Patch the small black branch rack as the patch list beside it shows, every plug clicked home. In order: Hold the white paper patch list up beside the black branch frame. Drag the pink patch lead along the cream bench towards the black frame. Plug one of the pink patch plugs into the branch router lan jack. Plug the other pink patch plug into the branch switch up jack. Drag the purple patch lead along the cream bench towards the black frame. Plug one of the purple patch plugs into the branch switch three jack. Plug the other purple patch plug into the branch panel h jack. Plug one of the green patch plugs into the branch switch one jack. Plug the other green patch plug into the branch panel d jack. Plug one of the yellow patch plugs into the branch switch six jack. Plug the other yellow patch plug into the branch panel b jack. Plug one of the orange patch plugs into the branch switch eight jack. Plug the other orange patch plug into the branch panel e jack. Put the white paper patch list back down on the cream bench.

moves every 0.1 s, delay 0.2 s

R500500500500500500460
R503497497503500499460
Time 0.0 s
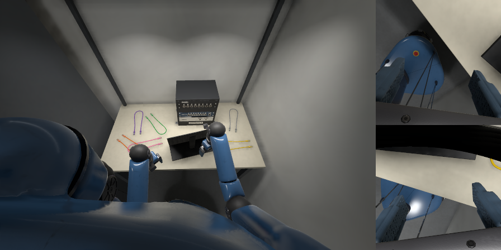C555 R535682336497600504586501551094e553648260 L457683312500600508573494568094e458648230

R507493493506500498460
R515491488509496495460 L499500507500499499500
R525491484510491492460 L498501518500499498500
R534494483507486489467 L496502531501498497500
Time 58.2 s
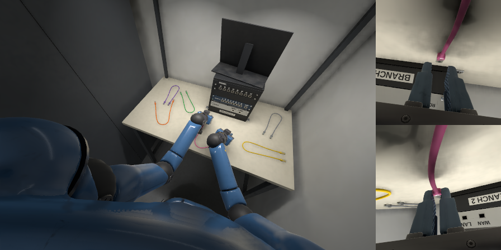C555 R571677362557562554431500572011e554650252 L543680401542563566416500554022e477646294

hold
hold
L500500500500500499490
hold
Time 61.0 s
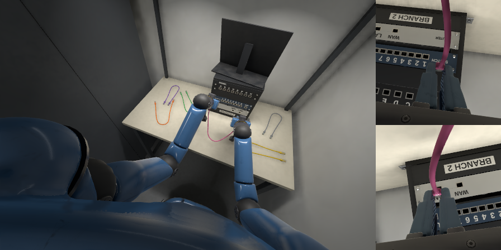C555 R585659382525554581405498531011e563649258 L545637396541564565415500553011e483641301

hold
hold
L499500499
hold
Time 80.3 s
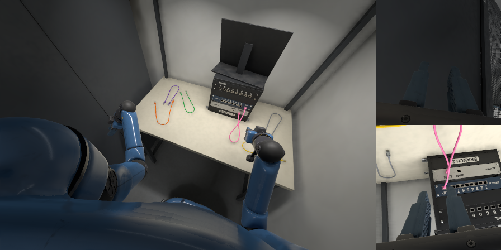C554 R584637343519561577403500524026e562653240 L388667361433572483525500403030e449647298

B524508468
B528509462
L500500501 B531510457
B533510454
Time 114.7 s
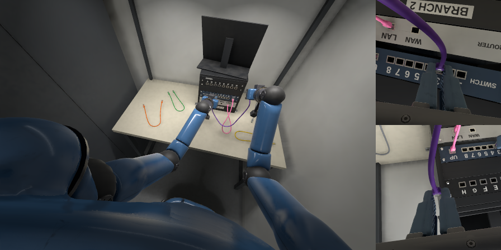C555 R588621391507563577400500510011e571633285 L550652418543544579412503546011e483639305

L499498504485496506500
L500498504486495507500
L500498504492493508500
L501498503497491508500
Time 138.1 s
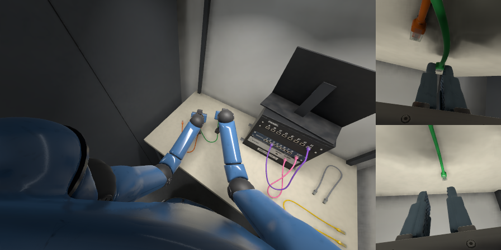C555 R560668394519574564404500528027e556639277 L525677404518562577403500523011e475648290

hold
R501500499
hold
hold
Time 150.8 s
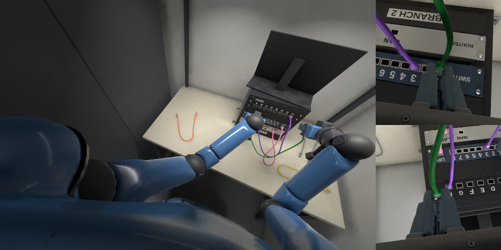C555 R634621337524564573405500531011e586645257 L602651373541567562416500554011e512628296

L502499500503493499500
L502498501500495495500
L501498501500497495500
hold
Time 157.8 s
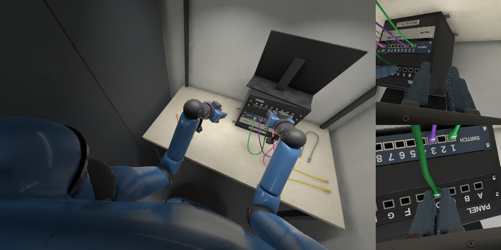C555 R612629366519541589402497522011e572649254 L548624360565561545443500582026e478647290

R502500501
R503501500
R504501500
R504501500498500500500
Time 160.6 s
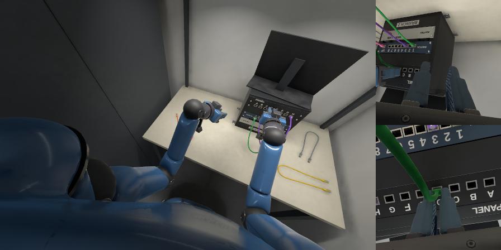C555 R613628368543518588410500544011e566652248 L548624360565561545443500582026e478647290

R501499503501500499500
R502499504
R502499504
hold
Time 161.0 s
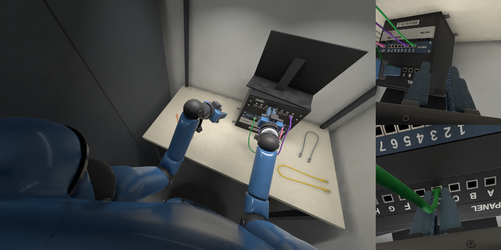C555 R613627369543511589410500543011e566652247 L548624360565561545443500582026e478647290

hold
hold
R500500500
R498499496
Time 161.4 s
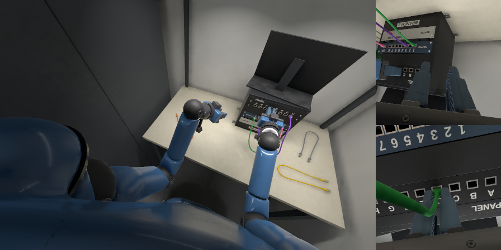C555 R613627369543512589410500543011e566652247 L548624360565561545443500582026e478647290

hold
R497499496
hold
hold
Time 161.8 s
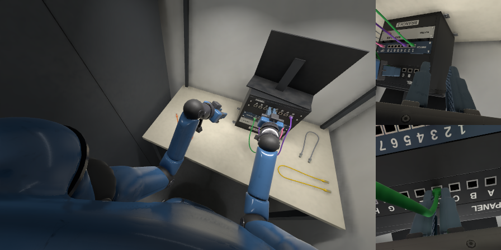C555 R613627368543511589410500544011e565652245 L548624359565562545443500582026e478647289

hold
R499500498500500500510
R499500499500500500507
R498499498499500501500
R497498495498500501500
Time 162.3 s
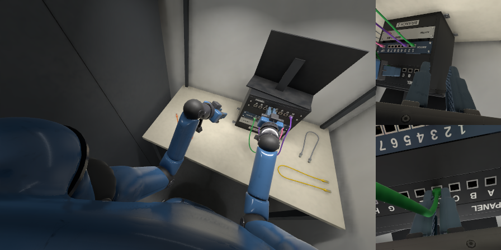C555 R613627369543511589410500544011e565652246 L548624360565561545443500582026e478647290

R496497491495500502500
R494494487491500504506
R493490485487500506500
R492485484485500507500
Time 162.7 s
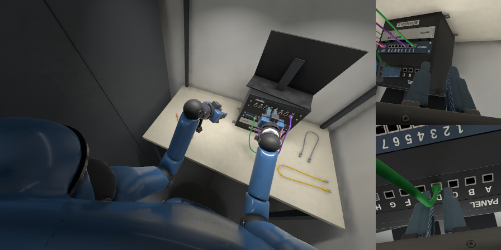C555 R611626365543519588410500543018e565652246 L548624360565561545443500582026e478647290

R491478483486500507500
R492475484487500506500
R494479488491500505500
R496485492494500503500
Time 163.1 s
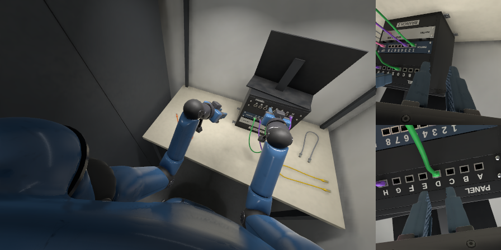C555 R608617358540541582410500543024e568649256 L548624360565561545443500582026e478647290

R498492496
hold
hold
hold
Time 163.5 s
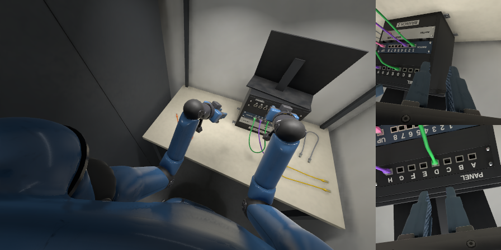C555 R606613356538547580410500543024e569647260 L548624360565561545443500582026e478647290

hold
R501500500
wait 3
R497500500499505501503 L500499500500503500500
R493501500497510503500 L501498501500507500500
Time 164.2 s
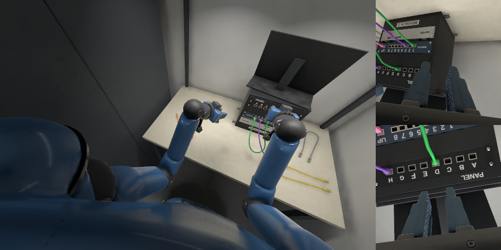C555 R607613356538547580410500543024e570647260 L548624360565561545443500582026e478647290

R487503501496517504500 L502497503500511500500
R482504501495522506500 L502496504499514500500
R480504501496524507500 L501495504499516500500
R481503500496524507500 L501495503500516500500
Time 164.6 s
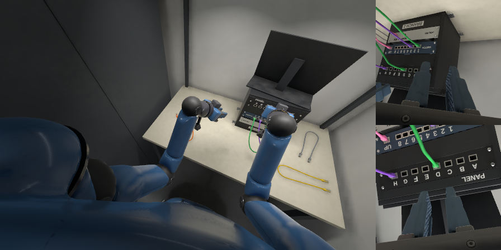C555 R603614356551552568420498560027e564645268 L549623360570561537454500589026e478645295

R484502499497519505500 L501496502500512500500
R490501498498513503500 L501496501500508500500
R496500498499507502500
hold
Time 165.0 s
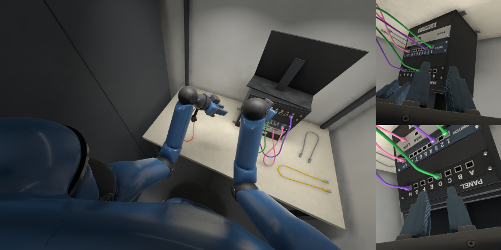C555 R595615355565561546445496584027e558640276 L549621361576562520474500597026e479642301

R500500500
hold
hold
hold
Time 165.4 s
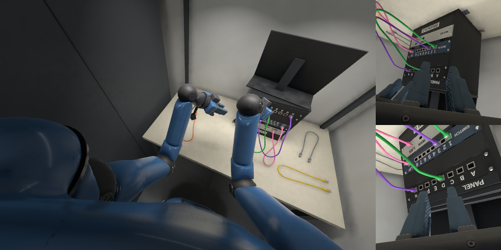C555 R594615356565561544447495585027e558639277 L549621362576562520475500597026e478642301

hold
L501500499
hold
hold
hold
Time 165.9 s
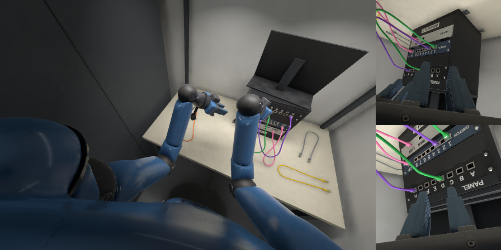C555 R594615356565561544447495585027e558639277 L550621361576562520475500597026e478642301

B500497497
B499489488
B499477475
B498465462
B497456452
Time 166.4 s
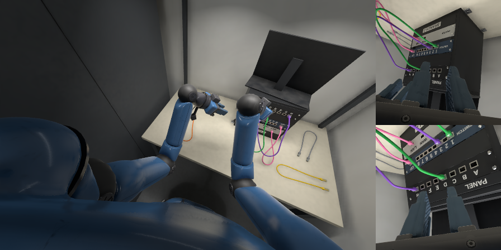C555 R595615355566561544447496585027e561639276 L550621361577561520475501597026e481642300

B496450446
B496446442
B496446441
B496449443
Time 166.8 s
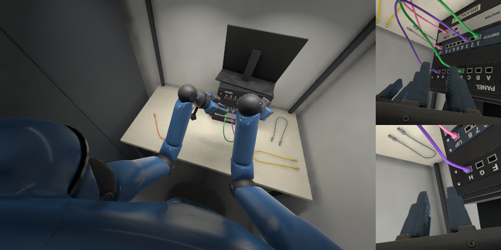C555 R594616356565562544447495585027e557639277 L549621361576562520475500597026e478642301

B496455448
B497462456
B498470467
B499481479
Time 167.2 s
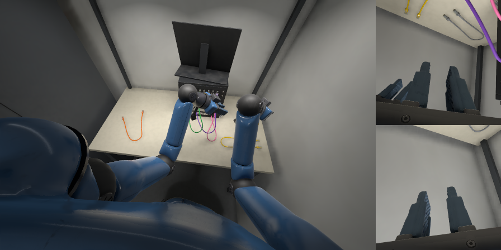C555 R594616356565562544447495585027e557639277 L549621362576562520475500597026e477642301

B500493491
hold
hold
hold
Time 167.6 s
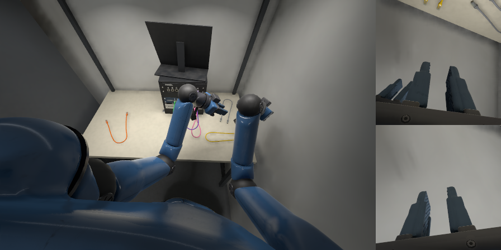C555 R594615356565562545447495584027e557640277 L549621362576562520475500597026e478642302

hold
hold
hold
hold
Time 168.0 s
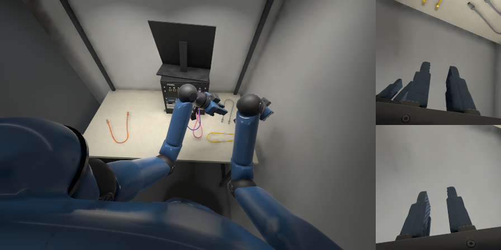C555 R594615356565561544447495585027e558639277 L550621361576562520475500597026e479642301

L498500501
hold
R500501500
R498509499499503501500 L504498504500502500500
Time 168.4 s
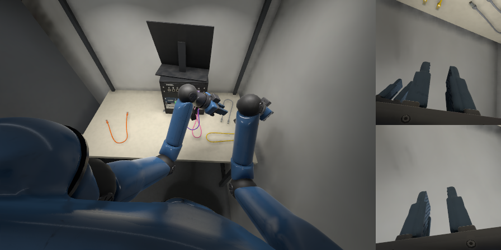C555 R594615356565561544447495585027e558639277 L550621361576562520475500597026e479642301

R495519499499506501500 L508498509500504500500
R491532500498509502500 L512498517500506500500
R487542500497512503500 L516497523500508500500
R485547500497514504500 L518496526500510500500
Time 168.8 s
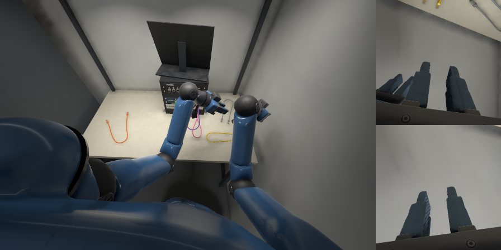C555 R592622356567563539452496588027e556641275 L552621365577562516479500598026e480639306

R485549499497515504500 L518496526500510500500
R485549499497515504500 L518497524500510500500
R484548499498515505500 L517497522501510500500
R484547500498514505500 L515497521501509500500
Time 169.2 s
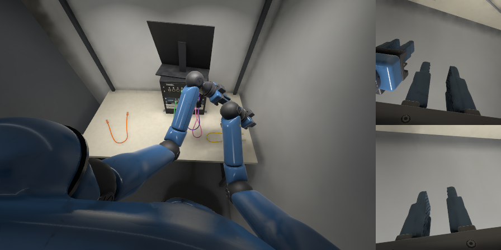C555 R585646355570569518476499597027e554641274 L561619377579562503496501600026e486629317

R485545500498513505500 L513497519500507500500
R488534500499510504500 L510498514500505500500
R492522500500507503500 L506498509500504500500
R496511499
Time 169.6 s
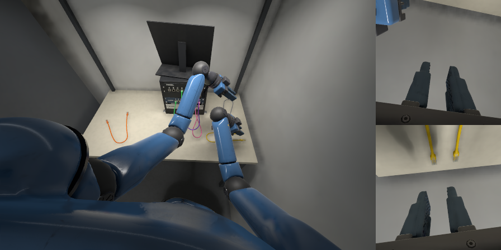C555 R580663355568573504494500600027e552639277 L567618385578562494507500600026e489619326

hold
L500499499
R500499500500500500500
L500500500
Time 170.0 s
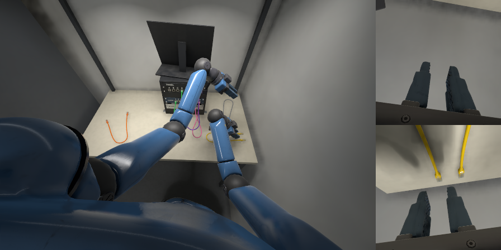C555 R578668355567574501499500600027e552639277 L568618386578562492510501600026e490618327

hold
hold
R506504500500500498495
R513510500500499495500
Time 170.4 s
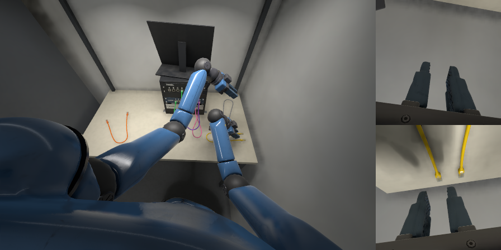C555 R578668355567574501499500600027e551639277 L568618386578562492510501600026e490618327

R521517500500499492500
R527522500501499490500
R525522500501499491500
R519520500500499494500
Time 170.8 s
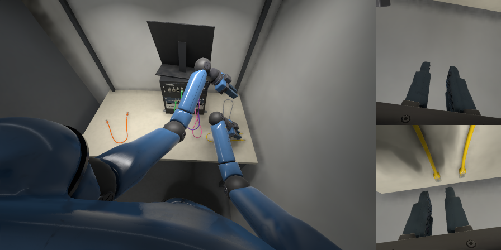C555 R587675356575566501498500600022e553640275 L568618386578562492510500600026e490618327

R511514500500499497500
R504508500
R501504500
R500501500
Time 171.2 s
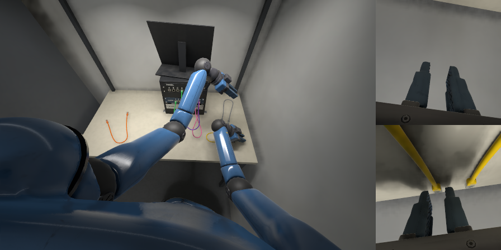C555 R593682356579562502497500600022e555641275 L568618386578562492510501600026e490618327

hold
R499499500500500500489
hold
R500500500
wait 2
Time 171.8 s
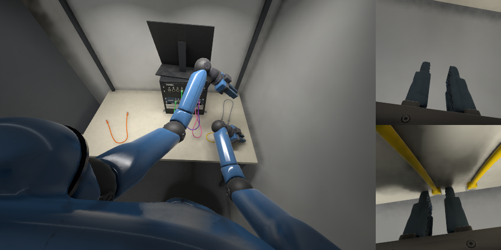C555 R592682356579562502497500600022e555641275 L568618386578562492510501600026e490618327

hold
hold
R500501500
R500503500500500500494
R500503499500500500494
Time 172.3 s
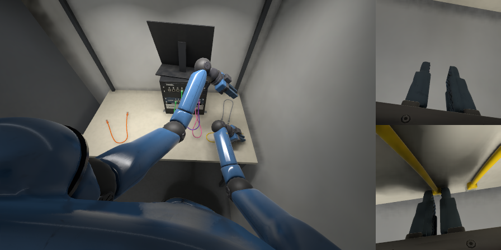C555 R593682356579562502497500600012e555641275 L568618386578562492510500600026e490618327

R500502499500500500494
hold
hold
R500502500500500503500
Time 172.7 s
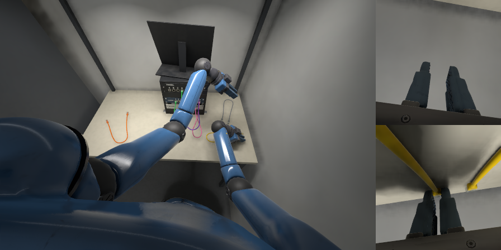C555 R593682356579561503497500600011e555641275 L568618386578562492510500600026e490618327

R501502500500500505500
R500501500500500504500
hold
hold
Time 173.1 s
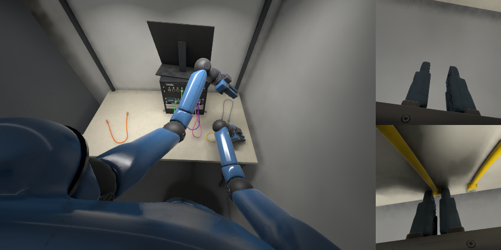C555 R593682356576565503497500600011e555641275 L568618386578562492510500600026e490618327

R500499498 L500502499
R500496497500498501500 L501506497500499500500
R500492492500495500500 L504516492500495502500
R499491487500493499500 L507527486501492504500
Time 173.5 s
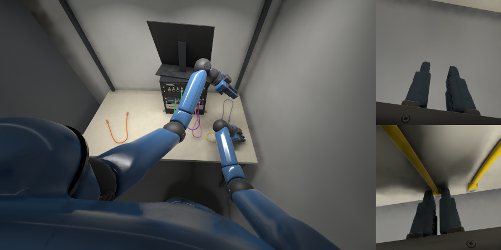C555 R593681355575565504494500600011e556642273 L568620385578562494508501600026e490619326

R498493484500491499500 L510535481501490504500
R497494483500489499500 L512538479500489504500
R497495484500489498500 L513539478500489505500
R497496485500489498500 L514539478499489505500
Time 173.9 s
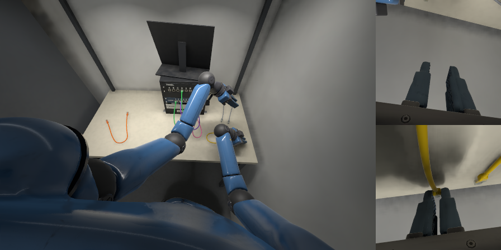C555 R591678348575564516479500598011e556647261 L573636377574567506492500600026e490629315

R497497485500488499500 L513541479499489504500
R497498485501488499500 L511541480500490504500
R497498485501488498500 L508541482499492504500
R497498486500488498500 L505540485499495503500
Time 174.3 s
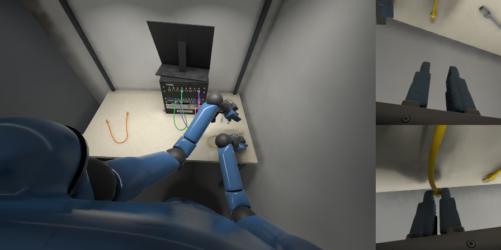C555 R590677342572563528464500593011e557652247 L578652369568572515478500598026e490638302

R498499488500490499500 L502533491500497502500
R499500492501493500500 L500522496500499501500
R499500496 L499512498
R500500499500499499500
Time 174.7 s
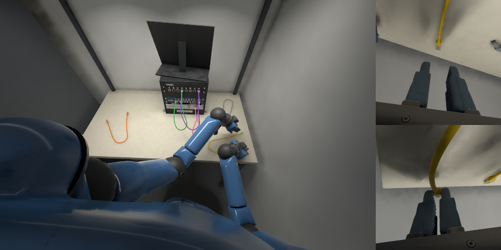C555 R589677337568562539450500587011e559654236 L579667365565574518473500596026e489641297

R500500500
hold
hold
hold
L500499500
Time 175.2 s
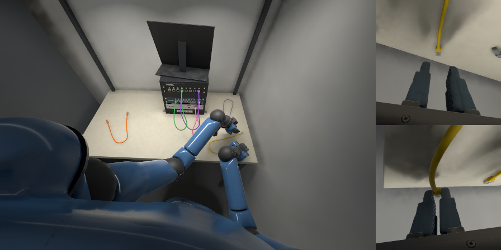C555 R589677337568561540449500586011e559654235 L579668364565574518473500596026e488641296

R501500500 L501498500
hold
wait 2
L505505501501498498496
L511511503501497496500
